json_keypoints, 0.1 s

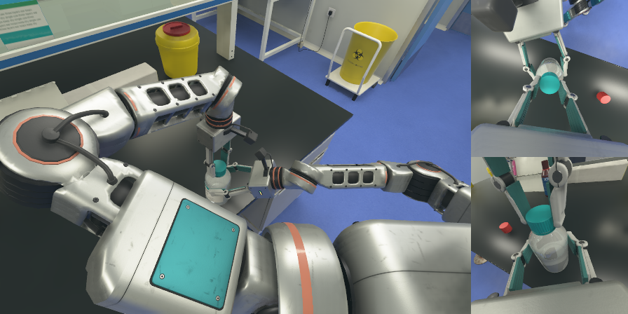R 440 396 96, 21 86 -46, 97 -24 0, 78. L 441 401 173, 1 0 -100, -77 63 -1, 44. Camera -15 385 769, 64 -4 -77, 2 -100 7
{"right": {"points": [414.5, 292.7, 151.1, 392.5, 408.0, 96.3, 487.6, 384.6, 96.2]}, "left": {"points": [440.5, 401.7, 292.6, 416.5, 421.5, 172.3, 466.1, 380.8, 172.8]}}

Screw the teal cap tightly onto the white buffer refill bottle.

{"right": {"points": [417.1, 292.1, 150.2, 373.5, 410.9, 95.4, 506.2, 381.8, 95.3]}, "left": {"points": [439.4, 401.5, 290.5, 419.2, 418.9, 170.3, 460.2, 382.9, 170.6]}}
